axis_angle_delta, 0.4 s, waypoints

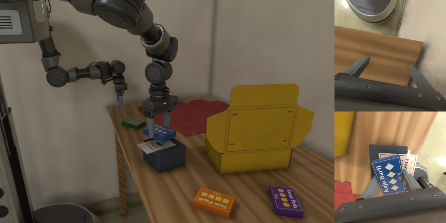R 506 -312 118, -1 0 -100, -85 -52 0, 64. L 433 302 38, 0 0 -100, 0 100 0, 110. Base. Camera 307 -1082 475, 27 90 -34, 96 -28 0

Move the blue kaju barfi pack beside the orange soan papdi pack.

right position: -1.0 -11.9 0.0; rotation: 0.00 -0.01 1.00 31.2; gripper: 5.9
left position: 0.0 0.0 0.0
